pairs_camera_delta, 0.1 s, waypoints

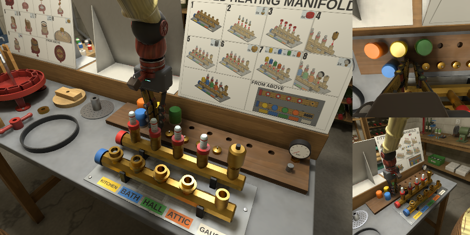R -59 11 688, 1 80 60, 89 27 -38, 13. Base. Camera 1322, -2 -80 -60

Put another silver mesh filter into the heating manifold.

position x=+0 y=-34 z=-33 rotation rx=+0.2 ry=+0.2 rz=+0.2 grip=-13 | base forward=+0 left=+0 turn_left=+0.0
